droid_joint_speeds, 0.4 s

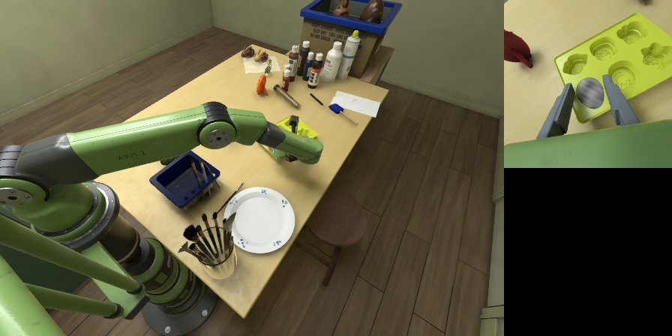R joints 36 82 47 -101 -79 -99, 557 -178 43, 43 63 -65, 82 -57 0, 49. Camera 60 -435 619, 49 37 -79, 60 -80 0

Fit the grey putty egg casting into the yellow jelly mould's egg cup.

[0.00, -0.06, 0.05, 0.00, -0.01, 0.01, 0.48]
